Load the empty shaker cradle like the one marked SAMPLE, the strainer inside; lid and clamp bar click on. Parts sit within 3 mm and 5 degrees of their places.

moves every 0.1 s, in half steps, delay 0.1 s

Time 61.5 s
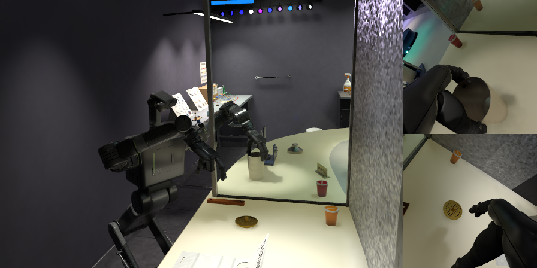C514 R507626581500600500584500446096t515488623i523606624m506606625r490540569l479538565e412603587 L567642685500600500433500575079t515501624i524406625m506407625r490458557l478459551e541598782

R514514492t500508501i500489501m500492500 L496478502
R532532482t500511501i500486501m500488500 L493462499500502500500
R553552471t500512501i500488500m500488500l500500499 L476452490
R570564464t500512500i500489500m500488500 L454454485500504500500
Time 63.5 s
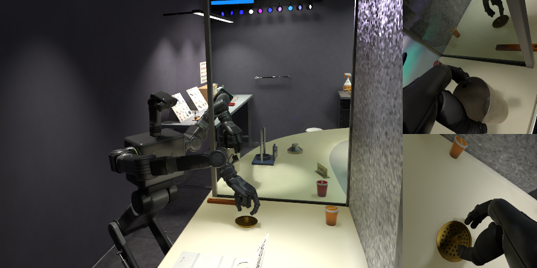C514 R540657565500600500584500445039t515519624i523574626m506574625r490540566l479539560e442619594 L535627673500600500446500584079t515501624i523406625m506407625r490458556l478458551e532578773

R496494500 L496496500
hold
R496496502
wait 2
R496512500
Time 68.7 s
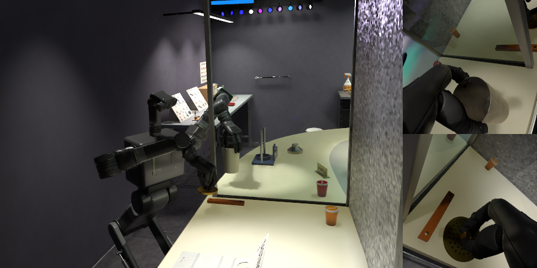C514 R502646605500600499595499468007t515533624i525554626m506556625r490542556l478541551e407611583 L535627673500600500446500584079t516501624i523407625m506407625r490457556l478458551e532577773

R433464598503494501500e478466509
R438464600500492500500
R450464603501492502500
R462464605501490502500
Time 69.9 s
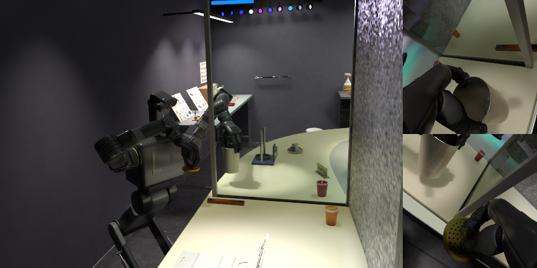C514 R486634642500600500598500478007t515533624i525554626m506556625r490542556l478541551e409597589 L535627673500600500446500584079t516501624i523407625m506407625r490457556l478458551e532578773

Rt503513496i497490496m500495498r499501500
hold
hold
R500500500
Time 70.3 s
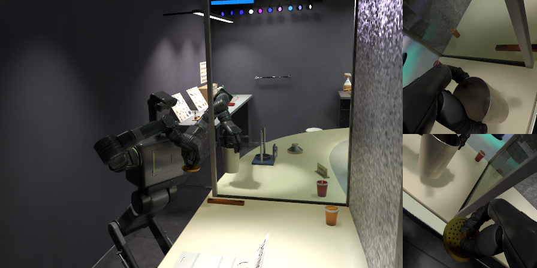C514 R486634642500600500598500478006t515533624i525553626m506556625r490543556l478541551e408597589 L535627674500600500446500584079t516501624i523407625m506407625r490457556l478458551e532578773

hold
hold
R499498498
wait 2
B499502501
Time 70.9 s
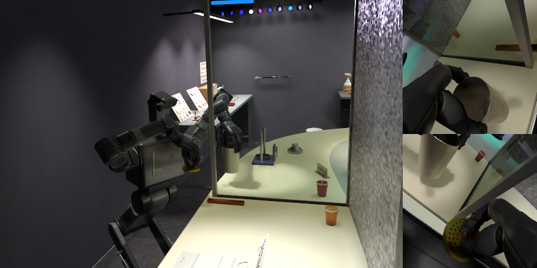C514 R486634642500600500598500478006t515533624i525553626m507556625r489543556l478541551e409598589 L535627673500600500446500584079t516501624i523407625m506407625r490457556l478458551e532578773

B496509505
B490520510
B485531516
B480540520
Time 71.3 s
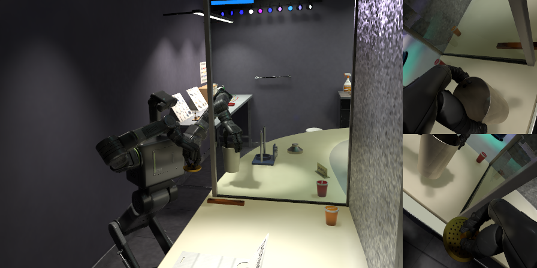C514 R488635644501600501598500480006t515533624i525553626m507556625r489543556l478541551e412598592 L536626677501600500445500583079t516501624i523407625m506407625r490457556l478458551e532578778

B476548525
B473554528
B471558530
B469560531
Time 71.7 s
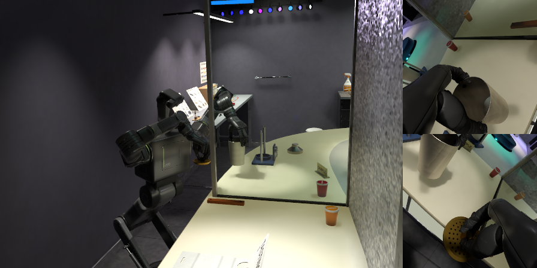C514 R500634670500600500599500487006t515533624i525553626m507556625r489543556l478541551e428597611 L546627706500600500439500579079t516501624i523407625m506407625r490457556l478458551e535578805

Lt500473500 B468561532
B469560531
B472556529
B474551526
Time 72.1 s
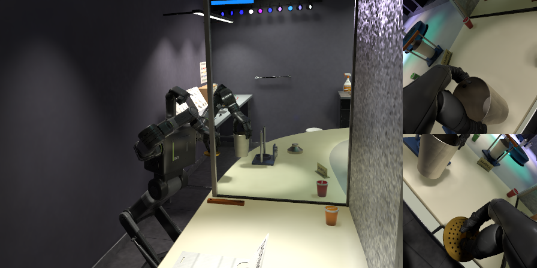C514 R513634703500600500600500496006t515533624i525553626m507556625r489543556l478541551e446598637 L556627743500600500432500574079t515501624i523407625m506407625r490457556l478458551e535578840

B478544523
B482536519
B487527514
Rt504514496 B492516508
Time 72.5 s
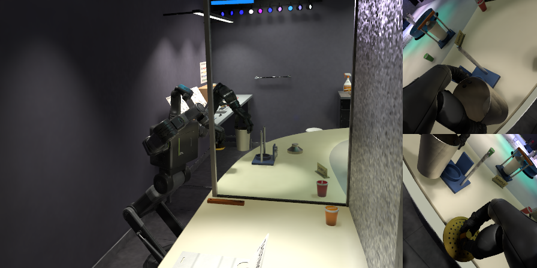C514 R521634728500600500600500502006t515533624i525553626m507556625r489543556l478541551e458598658 L560626771500600500427501569079t515501624i523407625m506407625r490457556l478458551e533577866

hold
hold
hold
hold
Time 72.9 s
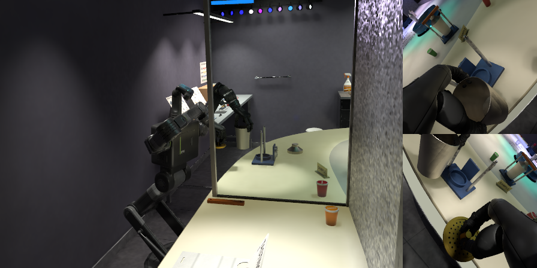C514 R522634734500600500600500504006t515533624i525554626m507555625r489543556l478541551e460598662 L561626777500600500426501568079t515501624i523407625m506407625r490457556l478458551e533577872

hold
hold
hold
hold
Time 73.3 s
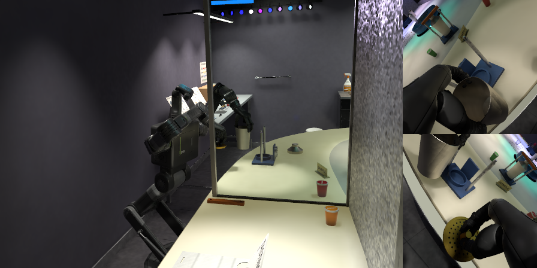C514 R522634733500600500600500504006t515533624i525554626m507555625r489543556l478541551e461598662 L561627777500600500426500568079t515501624i523407625m506407625r490457556l478458551e533578872

hold
L507498481t502474500
L517500465
L528502443
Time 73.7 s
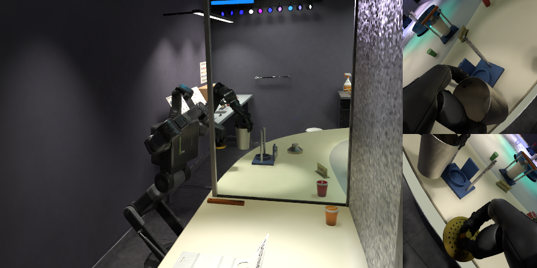C514 R522634733500600500600500504006t515533624i525554626m507555625r489543556l478541551e461598662 L562627776500600500426500568079t515501624i523407625m506407625r490457556l478458551e533577871

L532504431e530474431
L529502435500498500500e540490438
L521502452e538504456
L511498478e523508480
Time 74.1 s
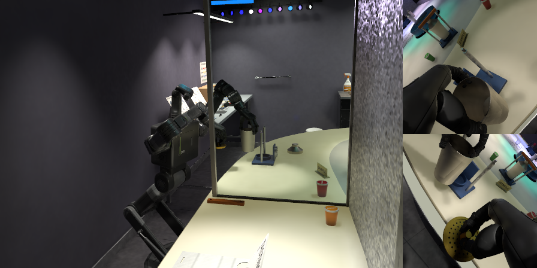C514 R522634733500600500600500504006t515533624i525554626m507555625r489543556l478541551e461597662 L568628764500600500426500567079t515501624i523407625m506407625r490457556l478458551e539572858

L503498493e509504495
hold
L496496501
Rm500496498 L496496501
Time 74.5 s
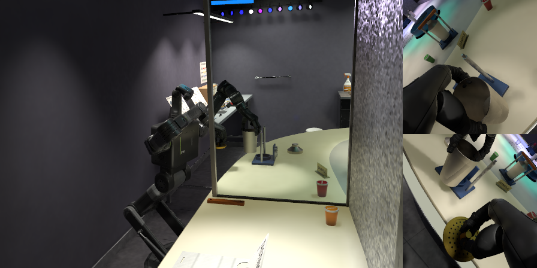C514 R522634733500600500600500504006t515533624i525554626m507555625r489543556l478541551e461598662 L570628761500600500426500567079t515501624i523407625m506407625r490457556l478458551e542573856

hold
hold
L500498502
hold
hold
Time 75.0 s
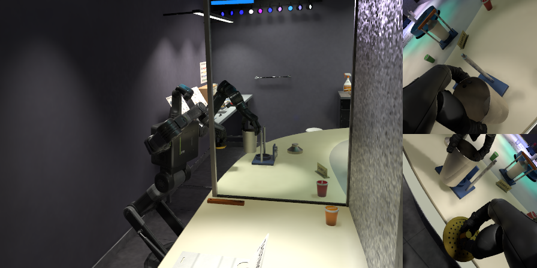C514 R522634733500600500600500504007t515533624i525554626m507556625r489543556l478541551e461598662 L570628761500600500426500567079t515501624i523407625m506407625r490457556l478458551e542573856

hold
L519500493e518510495
L541502488e533522487
L562506481500500498500e537522478
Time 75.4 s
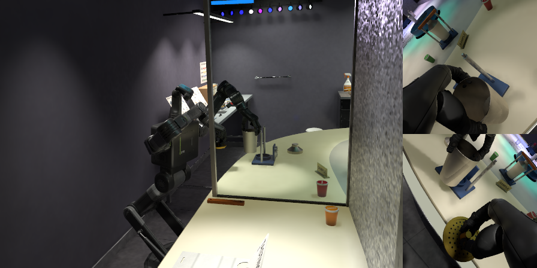C514 R522634733500600500600500504007t515533624i525554626m507556625r489543556l478541551e461598662 L571628761500600500426500567079t515501624i523407625m506407625r490457556l478458551e543574856

L570506480502500498500
L560508481
L544512486
L525516492
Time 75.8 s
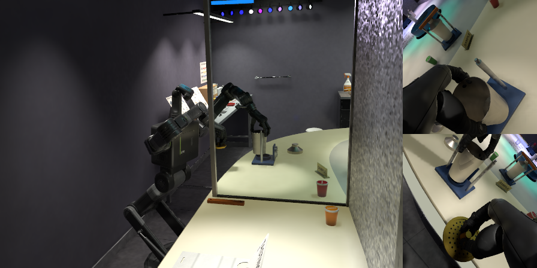C514 R522634733500600500600500504007t515533624i525554626m507556625r489543556l478541551e461597662 L584630757501600501426500567079t515501624i523407625m506407625r490457556l478458551e549577850

L512518496
L502520500
L498520500
L498518500e508512503
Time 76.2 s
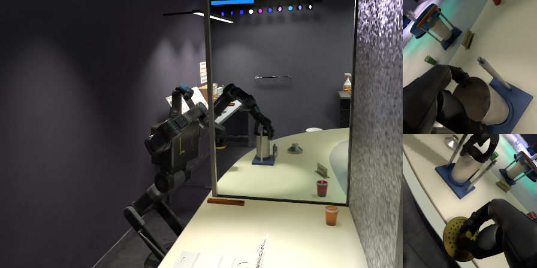C514 R522634733500600500600500504007t515533624i525554626m507556625r489543556l478541551e461597662 L588635756501600501426500567079t515501624i523407625m506407625r490457556l478458551e551578849

L496516499e512516502
L496508501
L496500501
hold
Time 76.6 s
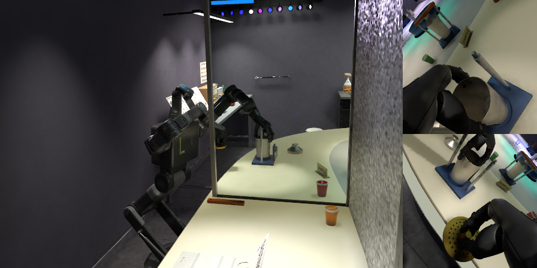C514 R522634733500600500600500504007t515533624i525554626m507556625r489543556l478541551e461598662 L588638756501600501426500567079t515501624i523407625m506407625r490457556l478458551e553581849

hold
L498498500t501487501i499509501m500506500
Lt501500500i500500501m500501500
Lt500501500i500499500m500499500
Lt500501500i500499500m500498500
Lt500501500i500498500m500498500
Lt500502500i500497500m500497500
Lt500508499i500491499m500491500r500502503l501502502
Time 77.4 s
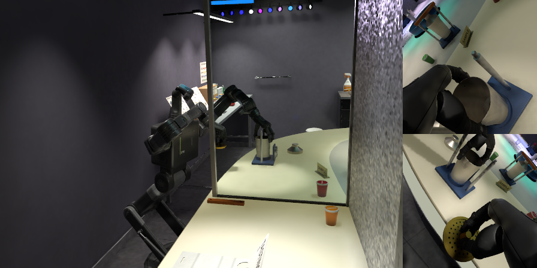C514 R522634733500600500600500504007t515533624i525554626m507556625r489543556l478541551e461598662 L588638756501600501426500567085t515504624i524403625m506405625r490457556l478458551e553581849

Lt500508499i500494500m500490500r500501503l501502503
Lt500505499i500495499r500502507l501502506
Li500499500
Lr500500503l500501503
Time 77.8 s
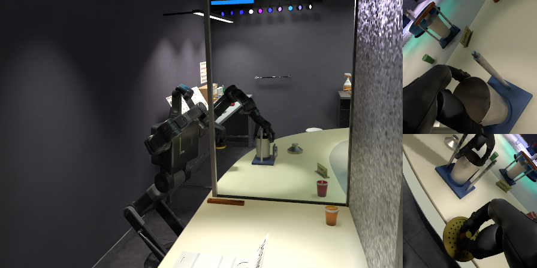C514 R522634733500600500600500504007t515533624i525554626m507556625r489543556l478541551e461598662 L588638756501600501426500567096t515512623i524396625m506395625r490459562l479461556e553581849

Lr500500502l500500502
Lr500500502l500500502
hold
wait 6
R520492511500498500500 L498476500
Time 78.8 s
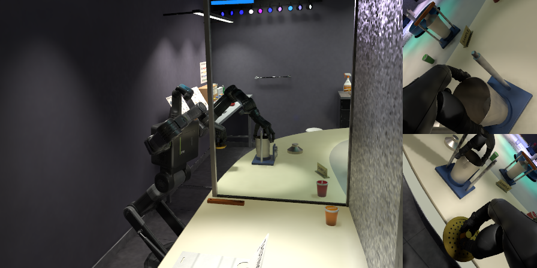C514 R522634733500600500600500504007t515533624i525554626m507556625r489543556l478541551e461598662 L588638756501600501426500567096t516512623i524395625m506394625r490459565l478461559e553581849

R544486524500496500500 L498454500
R572478538500492500500 L499438504
R589474546500490500500 L502442516t499492502i500503501m500503500
R600470550500488498500 L512448541t499486502i500508501m500508500
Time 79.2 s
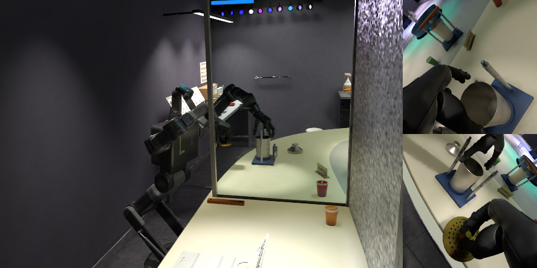C514 R533631738500600500600500508007t515533624i525554626m507556625r489543556l478541551e468596667 L588630756501600501426500567096t516512623i524395625m506394625r490459565l478461559e552579849

R600470552500490498500 L524458565t500484501i500512501m500512500
R601470554500490498500t505514496m499497499e571490569 L540472583t500489500i500510500m500512500
R601470554500490498500e567490575 L555482585498498500500t500493499i500509499m500512500
R600470552500488498500e564494580 L575494572t500496500i500503500m500505500
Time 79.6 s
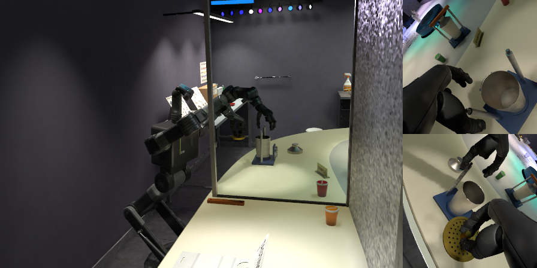C514 R554626749500600500599500515007t516533624i525554626m506556625r489543556l478541551e484595679 L595623769501600500426500567071t515495625i523408626m506408625r490459565l479461559e550582858

R596472547502490498500 L589504554500500500500i500504500m500505500
R578478537502492498500 L596514535t500496500i500501500m500501500
R554482525502494498500e528494555 L594516523t500490500i500505500m500504500r500500499l500500499
R526488512e513490533 L577514513500498500500t500501500i500502500m500501500r500501501l501500500
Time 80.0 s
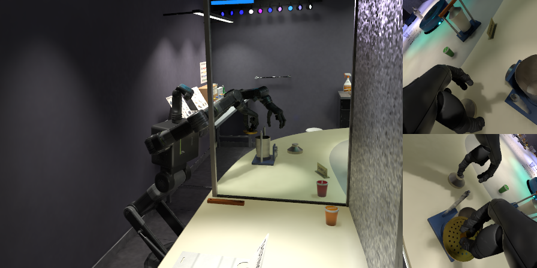C514 R572621758499600500598501522006t517533625i525554626m506556625r489543556l478541551e495594695 L613624780500600500426500567062t515490624i523413626m506413625r490459565l478461559e553589862

L551508507
R496494501t503513496i496489496m500496498 L524500501500498498500l500500501
R496496499500500498500 L506500499t500502500
hold
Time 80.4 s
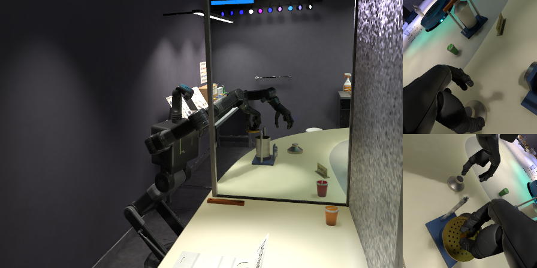C514 R574620759500600500597500523007t517533625i525554626m506556625r489543556l478541551e497593698 L623626781500600500425500566062t515492625i523415626m506415625r490460566l479461559e557590858

hold
hold
hold
Rt502513496 L496496499
R494496499 L495494497
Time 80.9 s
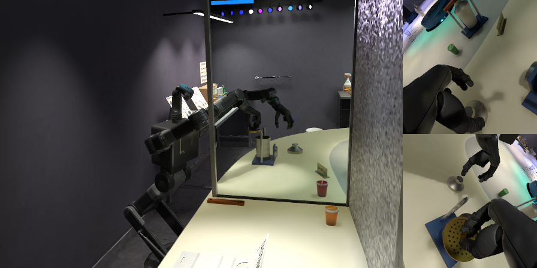C514 R574620759500600500597500523007t517533625i524555627m506555625r489543556l478541551e497593699 L623627781500600500425500566062t515492625i523415626m506415625r490460566l478461560e557590858

hold
hold
hold
R515502494502500500500e503498510
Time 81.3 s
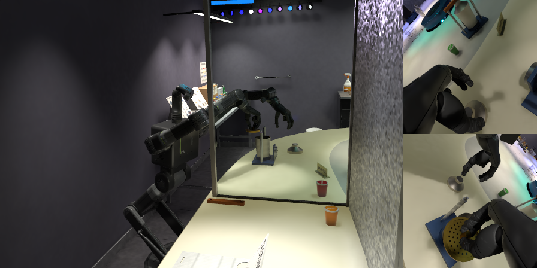C514 R574620759500600500597500523007t516533624i524555627m506555625r489543556l478541551e497593698 L623626781500600500425500566062t515492625i523415626m506415625r490460566l478461560e557590858

R534508487504500497500e508500515
R552512482506500497500e512510516
R554516482505500495500
R540520486t501513496
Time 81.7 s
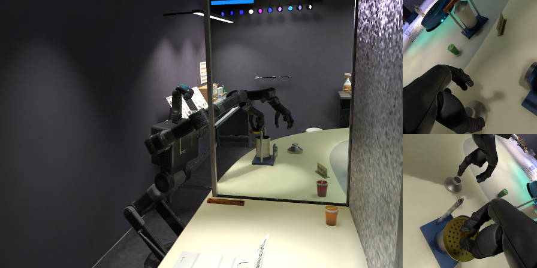C514 R581622758501600502597498523007t516533624i524555627m506555625r489543556l478541551e498593700 L623626781500600500425500566062t515492625i523415626m506415625r490460566l478461560e557591858

R523524493502500498500
R510524497
R502524498
R498522498
